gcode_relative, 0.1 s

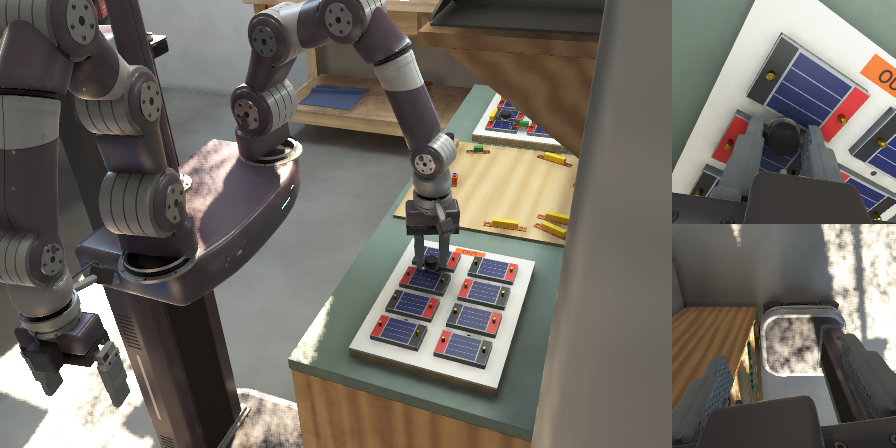R 101 -423 158, 0 1 -100, -99 -17 0, 94. L 422 131 53, 0 0 -100, 94 35 0, 34. Base. Camera 680 -792 782, -37 75 -56, 91 40 -7

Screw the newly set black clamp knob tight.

T2 G91 G1 X-0.3 Y-0.1 Z-0.2 A0.0 B0.1 C11.6 S34.1
